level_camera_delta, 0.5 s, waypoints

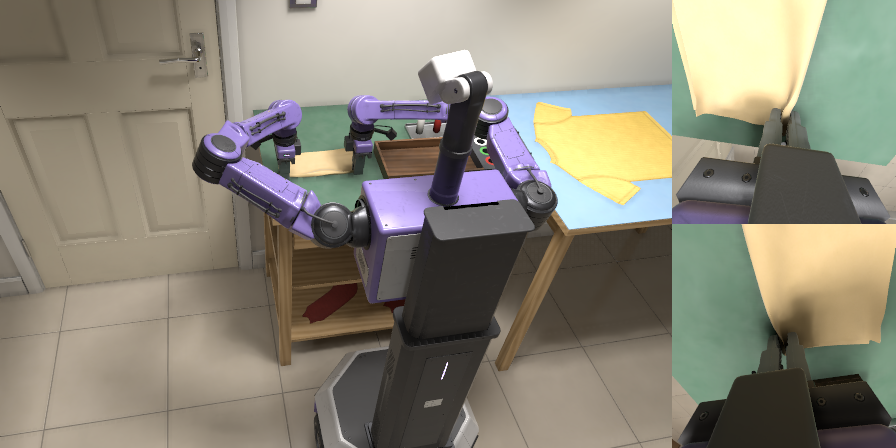R 129 1073 1355, 0 100 1, -19 -1 98, 11. L -89 1073 1312, -1 100 1, 19 1 -98, 11. Base. Camera 1087, 4 69 72, 100 -6 0

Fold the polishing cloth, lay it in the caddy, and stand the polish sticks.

R501505495499499500494 L501505494498500499495 B500500500
